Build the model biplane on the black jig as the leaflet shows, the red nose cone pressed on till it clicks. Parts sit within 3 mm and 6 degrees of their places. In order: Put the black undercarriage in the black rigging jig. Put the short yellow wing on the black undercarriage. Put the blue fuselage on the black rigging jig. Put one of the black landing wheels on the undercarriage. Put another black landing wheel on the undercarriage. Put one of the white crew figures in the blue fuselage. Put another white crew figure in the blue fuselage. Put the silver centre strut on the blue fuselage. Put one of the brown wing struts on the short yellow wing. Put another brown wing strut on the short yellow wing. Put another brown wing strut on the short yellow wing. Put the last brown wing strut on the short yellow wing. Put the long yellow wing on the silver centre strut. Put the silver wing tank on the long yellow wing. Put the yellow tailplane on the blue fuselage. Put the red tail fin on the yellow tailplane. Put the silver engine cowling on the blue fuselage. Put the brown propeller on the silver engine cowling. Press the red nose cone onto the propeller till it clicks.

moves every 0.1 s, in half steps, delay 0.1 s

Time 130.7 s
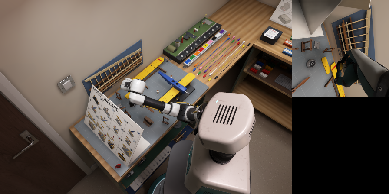C555 R461763449520586547406502535018t517524606i517570608m506543568r490542560l479541554e543752394

B489492491
R506496499 B483487485
B478482480
B473478476
B468475472
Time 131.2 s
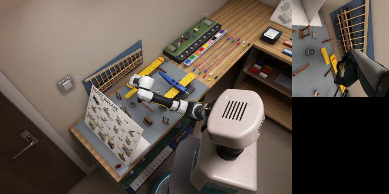C555 R480763458522586546409502540018t517524606i517570608m506543568r490542560l479541554e560752400

B465474470
B463472468
B464472468
B464472468
B466474470
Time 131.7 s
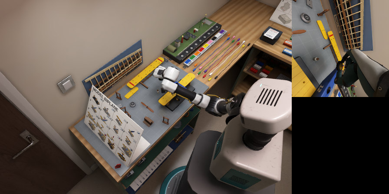C555 R520763473527586543414502550018t517524606i517570608m506543568r490542560l479541554e591752406

B469476472
B473479476
B478483480
B483487486
B490492491
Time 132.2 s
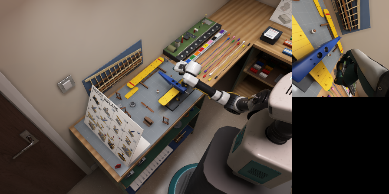C555 R549763481530586541418502557018t517524606i517570608m506543568r490542560l479541554e614752408

hold
hold
hold
hold
hold
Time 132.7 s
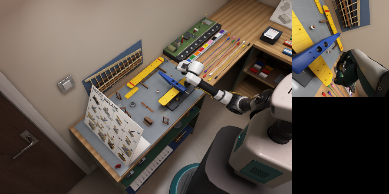C555 R550763481531586541418502558018t517524606i517570608m506543568r490542560l479541554e616752408

hold
hold
hold
hold
hold
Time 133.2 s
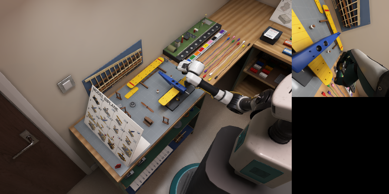C555 R551763482531586541418502558018t517524606i517570608m506543568r490542560l479541554e616752408

hold
hold
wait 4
R507502495502504500500
R516508489504506499500
R527518483506510499500
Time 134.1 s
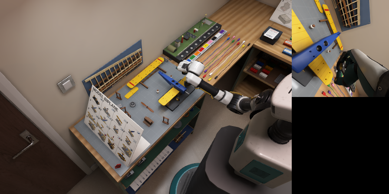C555 R552764481532586541420502559018t517524606i517570608m506543568r490542560l479541554e617753407

R535526479506514499500
R539534479506516499500
R537536479508516499500
R529534482506512499500
R522528486504510499500
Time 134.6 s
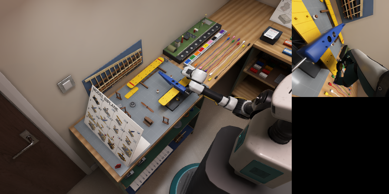C555 R561773477537583541427499569018t517524606i517570608m506543568r490542560l479541554e624756400

R511518494
R504512497
hold
hold
hold
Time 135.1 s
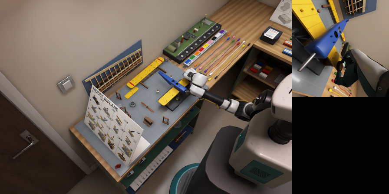C555 R562776476538583541429498570018t517524606i517570608m506543568r490542560l479541554e626757399

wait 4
R498498498
hold
R498498498
hold
hold
R497504496500500502500
R497510496
R499514496498500502500
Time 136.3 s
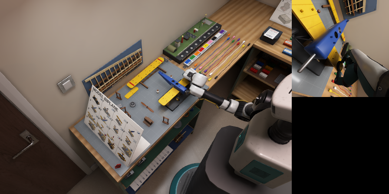C555 R562777476537583541429498570018t517524606i517570608m506543568r490542560l479541554e626757398

R500508498
R500506498
R500504498
hold
R500500498
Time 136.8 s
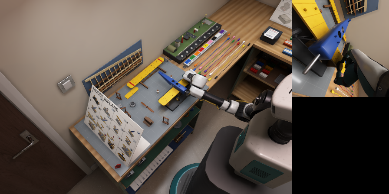C555 R562779476537584540429498570018t517524606i517570608m506543568r490542560l479541554e626757398

hold
hold
hold
Rt500501500i501498499
Rt501500500i500499500
Rt500498500i500502500
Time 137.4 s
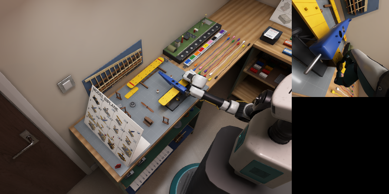C555 R562780476537584540429498570018t517524606i517570608m506543568r490542560l479541554e626757397

Rt499496500i499504500
hold
Rm500500501r500500501l500500501
Rm500500503r500499503l500500502
Rm500500505r500498503
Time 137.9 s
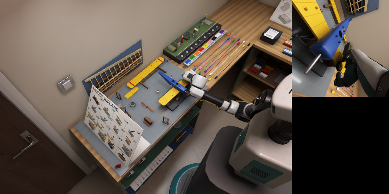C555 R562780476537584540429498570024t516520606i516574608m506543569r490541561l478541555e626757397

R500494498r500499503l500500502
R500490498m500500503r500500502
R500476498r500500502l500500502
R498462498m500500501r500500502
R498454498
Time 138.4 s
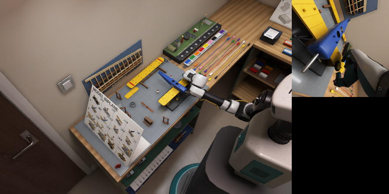C555 R562776476537584540429498570024t516520606i516574608m506543574r490540565l478540558e626757399

R497458496l500499501
R499468496
R500484498
Rl501499501
hold
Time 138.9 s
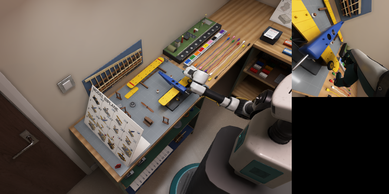C555 R562770476537584540429498570024t516520606i516574608m506543574r490540566l478539560e626755401

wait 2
Rt501498504i499503506
Rt502491513i498513514
Rt501479517i499524516
Rt499473512i500527509
Rt499477504i501517502
Rt499487500i501507499
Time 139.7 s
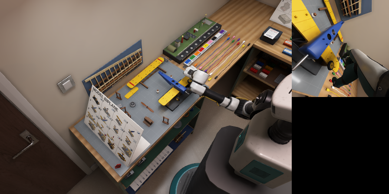C555 R562770476537584540429498570062t517496624i515602624m506543574r490540566l479539560e626755401

Rt498495499
hold
Rt499500500
hold
R500494498t500511502i499486502
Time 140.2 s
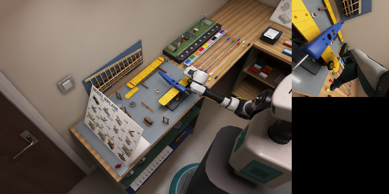C555 R562770476537584540429498570071t515488623i515605624m506543574r490540566l479539560e626755401

R499490496501498496500t500513501i500483501
R499482494504494491500t500512501i500485501
R499472492506488487500t500510500i500489500
R499462492507482482500t500511500i500487500
R500456490508476478500t500512500i500488500
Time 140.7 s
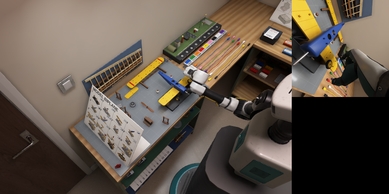C555 R562766475540579546424501565043t515506625i515583625m506543574r490540566l479539560e624756401

R500458488511474473500t500511500i500488500
R501466486511472472500t500510500i500489500
R501474486511472472500t500509500i500495500
R501486486511472470500t500509500i500495500
R501494486511472470500t500500499
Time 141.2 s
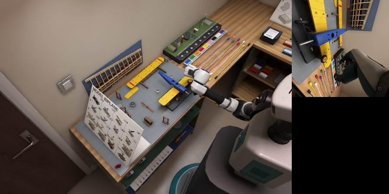C555 R563758473545564563413516546021t515521625i515570626m506543574r490540566l479539560e623757399

R501500486511472472500t500503499i500492499m500500498r500500498l500501498
R503500485511472472500t500502500i500499500m500500501r500501500l500500499
R504502487511472472500t500506500i500496499m500500499r500500499l500500499
R504500487513472471500t500504500i500502500m500500501r500500501l500500501
R504502487511472472500i500498499
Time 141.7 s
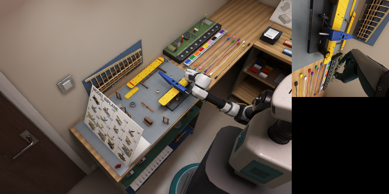C555 R564758471542546579410534527013t515526624i515565625m506543573r490540565l479539559e625759393

R504500487511472470500i500502500
R504500487511472470500
R504500487513472471500
R506502487511472472500
R506500487511472472500
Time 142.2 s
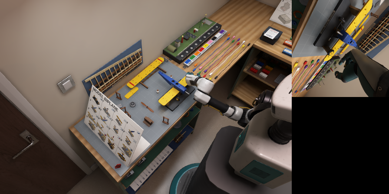C555 R564758469531528591417554511013t515527624i516566625m506543574r490540566l479539560e630760388

R506500487511472470500
R504500487511472472500
R504502489511472472500
R506500489511472472500
R506500489511472470500
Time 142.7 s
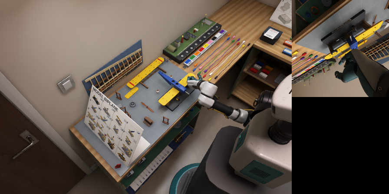C555 R565758466513513598432573499013t515527624i516566625m506543574r490540566l479539560e637760385

R506500489511472470500
R504500489513472469500
R506498489511472472500
R506498489511472472500
R506498491511472472500
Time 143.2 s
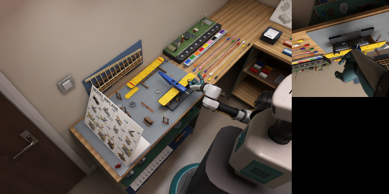C555 R567758464491503600453588493013t515527624i516566625m506543574r490540566l479539560e645757384

R504502491511472470500
R504508491511472470500
R504520491511472470500
R506534491511472472500
R506552491511472472500
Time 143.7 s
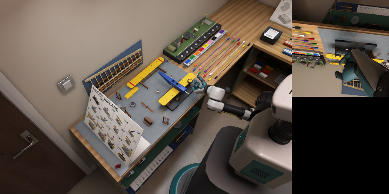C555 R567762462468499595479598494013t515527624i516566625m506543574r490540566l479539560e653753384

R505564495511474472500
R502568500510476476500
R496560503507480480500
R493544507506486487500
R492528510504492491500
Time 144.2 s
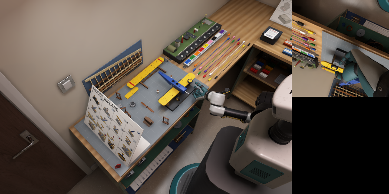C555 R567777462451499587498600500013t515527624i516566625m506543574r490540566l479539560e656753380

R492512510501496496500
R493502507
hold
hold
hold
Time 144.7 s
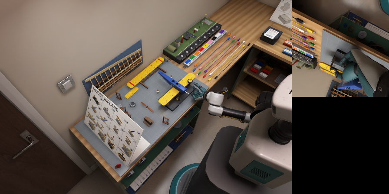C555 R566779464449500586500600500013t515527624i516566625m506543574r490540566l479539560e655753381

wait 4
R496500501
hold
hold
hold
R493496505502500500500
R488496514
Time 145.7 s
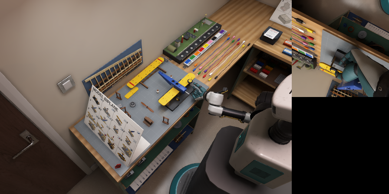C555 R566779464449499586500600501013t515527624i516566625m506543574r490540566l479539560e654754381

R482496524
R480496526
R484498523
R487498517
R492498510
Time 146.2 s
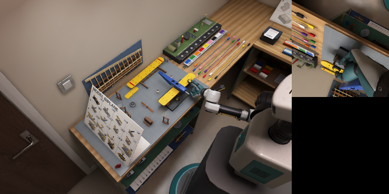C555 R563779470449499586500600501013t515527624i516566625m506543574r490540566l479539560e650755385

hold
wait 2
Rt500504500i500497500
hold
hold
Rt500503500i500497500
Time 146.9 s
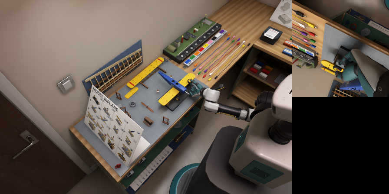C555 R562779471449499586500600501009t515530624i516564625m506543574r490540566l479539560e650755386

Rt500503500
Rt500503500i500497500
Rt500503500i500497500
Rt500503500i500497500
Rt499503500i500497500
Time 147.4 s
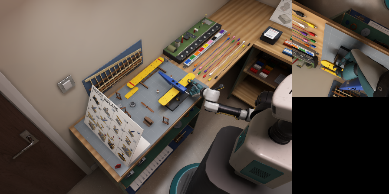C555 R562779471449499586500600501002t516534624i516560625m506543574r490540566l479539560e650755386

Rt499503500i500497500
Rt499504500i500496500
Rt500501500i500499500
Rt501506498i501494498m500500499r500500499l500500499
Rt502513495i502488495m500500497r500500497l501500497
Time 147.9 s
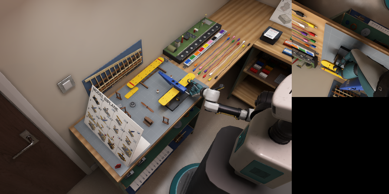C555 R562779471449499586500600501000t515536624i516558625m506543574r490540566l478539559e650755386

Rt502516494i503485494
Rm500500497r500500497
Rt502516494i503485494m500500497r500500497l501500498
Ri502485494m500500497l500500498
Rm500500497r500500497l500500498
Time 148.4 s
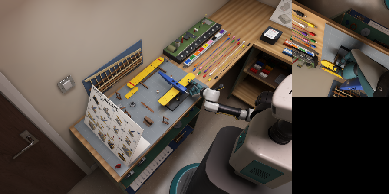C555 R562779470449499586500600501000t515537624i517557625m506543569r490540561l479540555e650755386

Rm500500497r500500497l500500498
hold
Rm500500497r500501497l500501498
R501496494
R506494489
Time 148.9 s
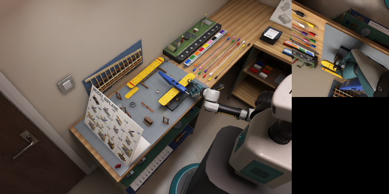C555 R562779470449499586500600501000t515537624i516557625m506544565r490541557l479540553e650755386

R515494483500500502500m500501498r500501499l500501499
R522492478500502502500
R527492473499506506500
R527492473498510511500r499501499l500501499
R525494479497514517500
